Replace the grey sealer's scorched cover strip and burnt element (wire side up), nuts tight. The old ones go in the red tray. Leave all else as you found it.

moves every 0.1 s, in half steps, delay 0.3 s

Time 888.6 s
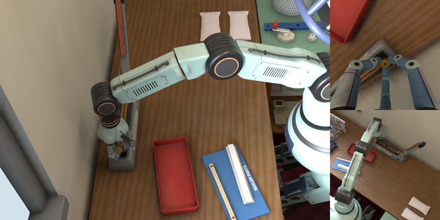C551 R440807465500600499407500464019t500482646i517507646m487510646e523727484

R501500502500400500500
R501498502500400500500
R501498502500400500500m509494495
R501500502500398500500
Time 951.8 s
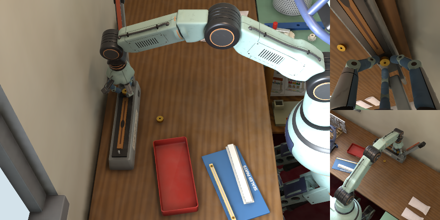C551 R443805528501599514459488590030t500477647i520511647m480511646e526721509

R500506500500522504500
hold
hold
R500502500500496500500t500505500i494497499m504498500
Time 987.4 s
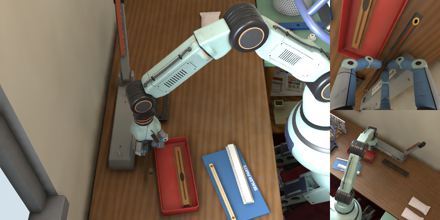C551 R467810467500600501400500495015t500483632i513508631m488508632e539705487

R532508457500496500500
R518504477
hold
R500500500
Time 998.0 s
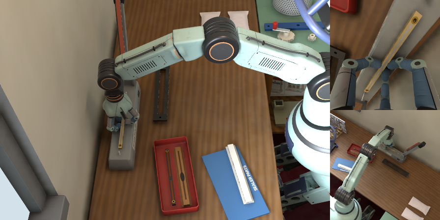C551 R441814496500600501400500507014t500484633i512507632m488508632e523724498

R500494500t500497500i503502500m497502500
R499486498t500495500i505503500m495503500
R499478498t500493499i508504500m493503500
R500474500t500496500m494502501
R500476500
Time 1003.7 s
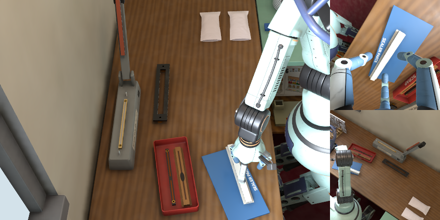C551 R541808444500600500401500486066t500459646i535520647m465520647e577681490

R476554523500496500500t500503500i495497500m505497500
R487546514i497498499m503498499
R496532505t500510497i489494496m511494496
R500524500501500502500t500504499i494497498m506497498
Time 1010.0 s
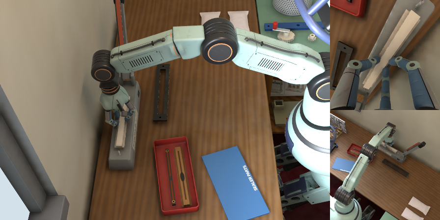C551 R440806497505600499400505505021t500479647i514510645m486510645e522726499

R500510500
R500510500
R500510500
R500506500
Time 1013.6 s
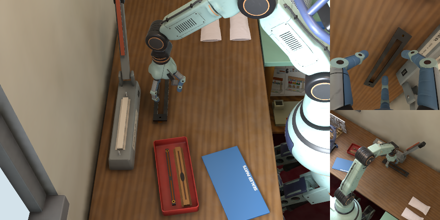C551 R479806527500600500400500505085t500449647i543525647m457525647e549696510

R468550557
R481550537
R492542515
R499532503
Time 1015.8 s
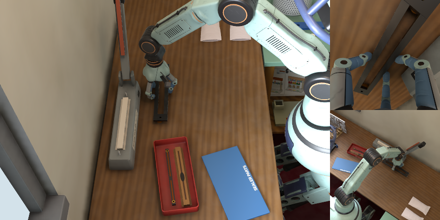C551 R472822540500600500400500504054t500459646i526519645m474519644e538708518

R500494500
R500486500i491488496m508488496
R500482500
R500482500i494488496
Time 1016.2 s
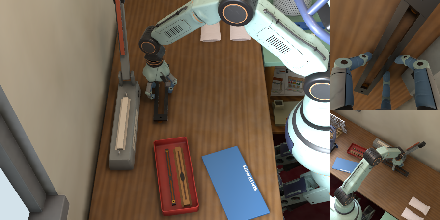C551 R472822540500600500400500504052t500459647i523519644m477519644e538708518

R500486500
hold
Ri494487496m506487496
hold
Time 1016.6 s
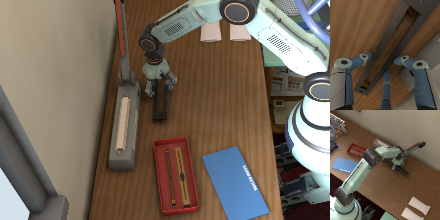C551 R472819540500600500400500504050t500459647i522519644m478519644e539706517

R498498496
R490488476i495486496m505486496
R483476453
R480468429
R480464412
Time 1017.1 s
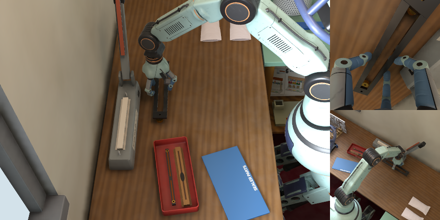C551 R472819540500600500400500504050t500459647i522519644m478519644e539706517

R481464402
R480468403i496485497m505486497
R472470405
R459472411
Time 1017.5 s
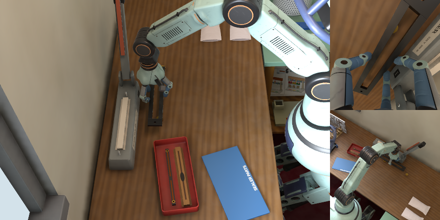C551 R467812525500600500400500504050t500458647i522519644m478518644e540704510

R439474425i491490496m508490496
R424478442
R417484466
R421490486
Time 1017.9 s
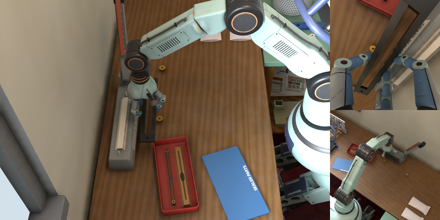C551 R461806504500600500400500504050t500458647i523518645m478518644e539704502

R443502498
R470512502
R487508502
hold
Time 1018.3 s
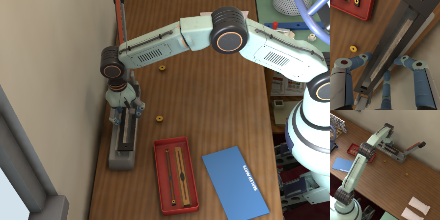C551 R443802496501600500400501504050t500458647i522519644m479519644e527718499

hold
hold
R498502501
R498504501500502500500
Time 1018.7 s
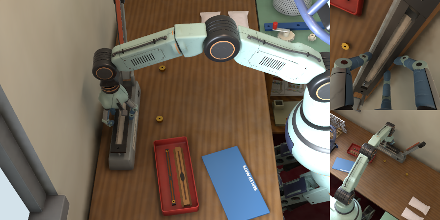C551 R439804496500600500400500504050t500458647i521519644m479519644e524723499

R498506501
R500508500
R500510500
R500510500
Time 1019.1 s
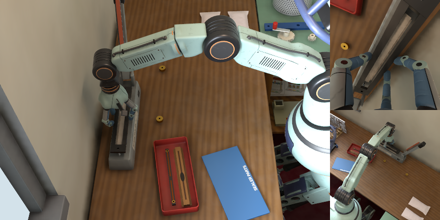C551 R439804496500600500400500505050t500458647i521519644m479519644e524724499

R501510502
R501510502
R500510500
R500510500
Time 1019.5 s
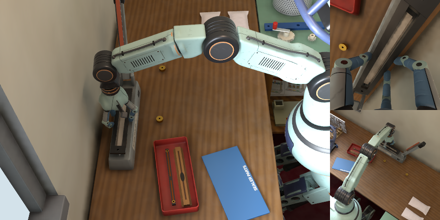C551 R439807496500600500400500505050t500458647i521519644m479519644e523724499

R500510500
R500510500
R500508500
R500508500
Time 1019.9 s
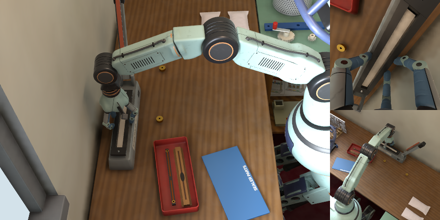C551 R439809496500600500400500505050t500458647i521519644m479519644e523725499

hold
hold
Rt500519495i492491496m508491496
Rt500513497i498495498m502495498
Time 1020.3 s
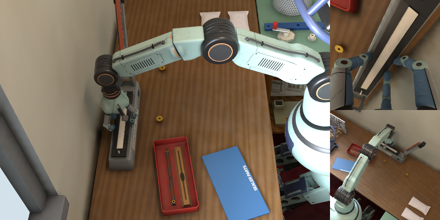C551 R439811496500600500400500505050t500458647i521519644m479519644e523726499

R500500500t500502500i510502502m490502502
R499496498t500494500i520505502m481507502
R500488500t500492500i522505502m479507502
R500478500t500492500i519506501m481506501
R500474500t500496500i508502500m491501500
R500476500t500499500i502500500m498499500
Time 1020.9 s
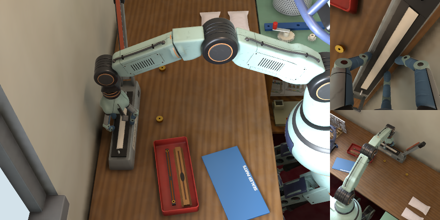C551 R439811496500600500400500505059t500457647i527521645m473521645e523726499

R500486500t500501500i499499500m501498500
hold
hold
Ri499500500
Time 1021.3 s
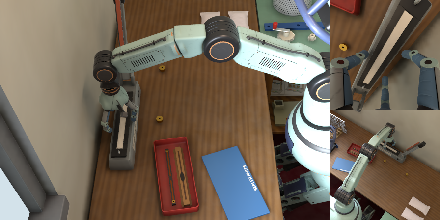C551 R439806496500600500400500505085t500450647i544525646m456526646e524724499

R503500501500496500500t500506500i495497500m505497500
R516498505500476500500t500512500i489494500m510494500
R532496510500454500500t500512500m510494500
R543496514500442500500t500512500i490494500m510494500
R547496517500440500500t500513500i490494500m510494500
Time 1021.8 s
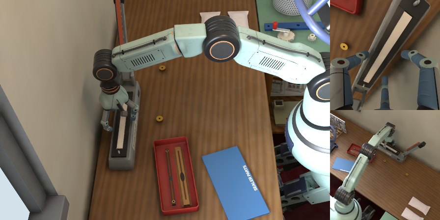C551 R439805496500600500400500504081t500452647i542524646m458524646e524724499

R548498516500438500500t500506500i490494500m510494500
R548500516500436500500t500506500i496498500m504498500
R551502517502436499500i496498500m504498500
R551504517502438499500t500507498i494497498m506497498
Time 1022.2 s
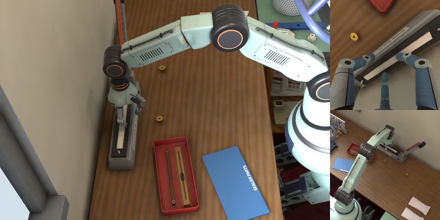C551 R448804499500600500407500464053t500467647i530517647m470517646e530714500

R549510518500436500500t500501500i498499500m502499500
R550516519500436500500
R548524518501438497500
R543530518501440497500
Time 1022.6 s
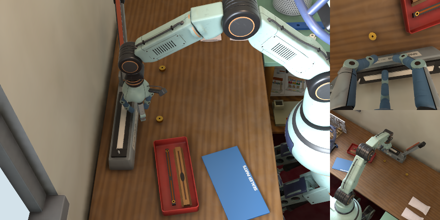C551 R459805503499600500434500425038t500474647i524514646m476514646e538705502

R533534517500448500500
R522532513500458500500
R513520507502476499500
hold
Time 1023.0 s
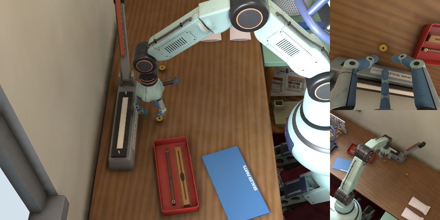C551 R469810507500600500476500403037t500474647i523513647m477513646e543701503

hold
R500500500500500500500
R500500500
R500502500
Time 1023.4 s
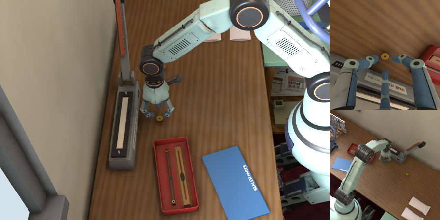C551 R473814509500600500496500400037t500474647i523513647m477513646e543700504

R499518498
R499536498
R498536501
R500530500
R500522500
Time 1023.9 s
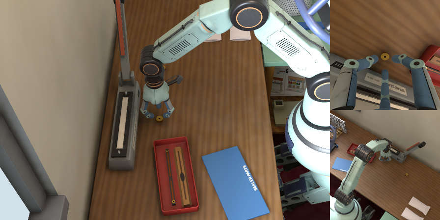C551 R473816509500600500496500400037t500474647i523513647m477513646e542701504

R500518500
R500510500
R500504500
hold
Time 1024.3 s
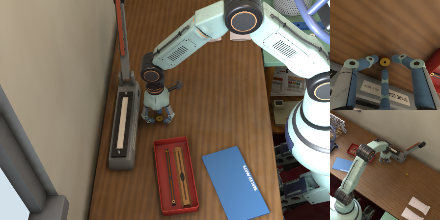C551 R473823509500600500496500400037t500474647i523513647m477513646e539704504

hold
Rt500505500i496497500m504498500
R498502501
Rt500506500i496497500m504498500
R500500500t500506500i495498500m504497500
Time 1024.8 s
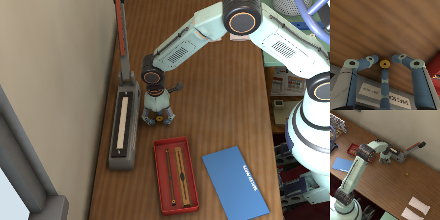C551 R473824509500600500496500400037t500474647i523513647m477513646e538705504

R500498500t500505500i496498500m504498500
R500496500t500506500i495498500m504497500
R500486500500498500500t500501500i499500500m504498500
R497476495500494500500t500502499i498499499m501499499
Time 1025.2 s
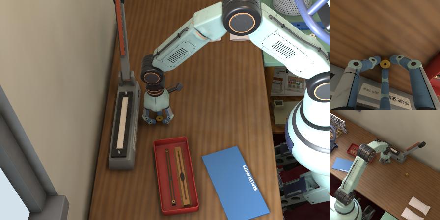C551 R472824509500600500496500400025t500481647i518510647m482511647e538705504

R486466476500478500500t500505497i493495496m506497497
R474460457500458500500t500509495i489493494m510494494
R461454441500442500500t500511495i487492493m513493493
R455450429500430500500t500510496
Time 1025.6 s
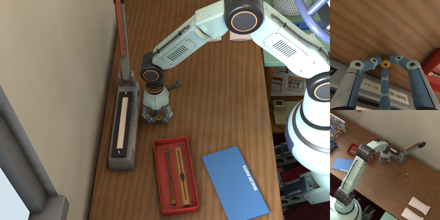C551 R472820508500600500500500400022t500483647i517510647m483509647e539704504

R452452423500424500500t500509496m512494494
R449456423500424500500
R445460423500422500500i488492494
R441466424500422500500
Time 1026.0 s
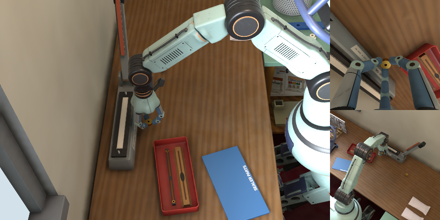C551 R463810494500600500545500411019t500485646i516510646m484509646e539704499

R439470424498420501500
R443472428498422501500
R451476440500434500500
R463482454500450500500
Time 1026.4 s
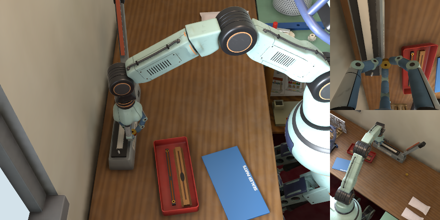C551 R450802477500600501588500452019t500484646i516509646m484509646e533711492

R478490475498472501500
R494496492
hold
hold
